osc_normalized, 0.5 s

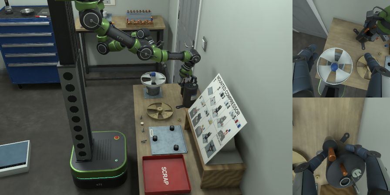R 696 -98 968, 24 14 -96, 95 18 27, 56, tips 0 -39 145, 12 18 143, -12 48 147. L 519 14 1100, 52 8 -85, 16 -99 0, 120, tips 0 69 146, 12 -68 147, -12 -68 147. Base. Camera 270 -1675 2017, 7 81 -59, 100 -8 1

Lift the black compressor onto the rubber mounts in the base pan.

[0.033, -0.001, -0.002, 0.005, -0.001, -0.190, 0.33, 0.000, -0.061, 0.019, 0.000, 0.041, 0.011, 0.000, 0.041, 0.012, 0.000, 0.000, 0.000, 0.000, 0.000, 0.000, -0.90, 0.000, 0.000, 0.000, 0.000, 0.000, 0.000, 0.000, 0.000, 0.000, 0.000, 0.000, 0.000]
